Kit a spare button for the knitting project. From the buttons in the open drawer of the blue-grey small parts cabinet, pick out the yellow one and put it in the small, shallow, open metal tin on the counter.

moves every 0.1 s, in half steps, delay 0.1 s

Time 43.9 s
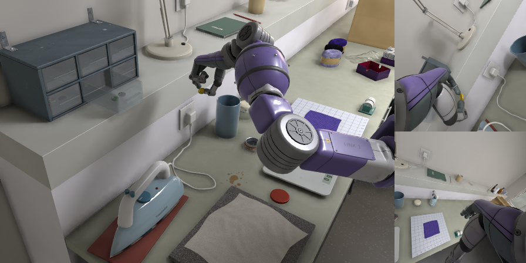C534 R649559499500600500483500599096t515488623i521606624m504606625r487607622e708562466 L507621474466593486563512423008t518470607i518438608m506456568r490459561e545604392

L577556554509500484500
L577556554510500483500
L580556554510500483500
L580556554509500484500
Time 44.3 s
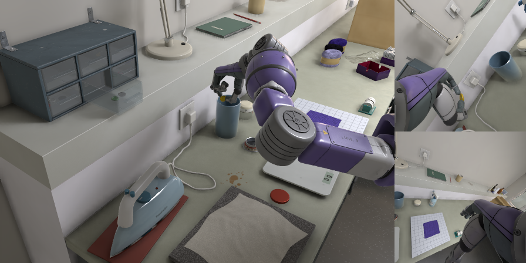C534 R650559499500600500483500599096t515488623i521606624m504606625r487607622e708562466 L524634486476597492564509424008t518470607i518438608m506456568r490459561e545602397

L578556556509500484500
L578556556509500484500
L576558556511500486500
L571564552511500486500
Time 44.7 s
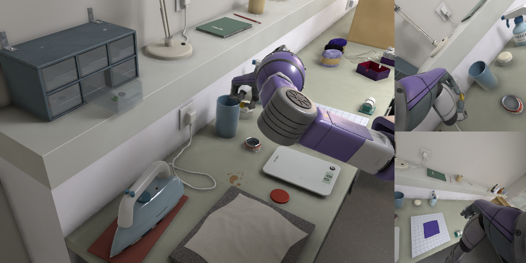C534 R650559499500600500483500599096t515488623i521606624m504606625r487607622e708562466 L541646497487599497565507425008t518470607i518438608m506456568r490459561e547596406

L558572546510500487500
L543578537507500490500
L519586524505502494500
L504588515
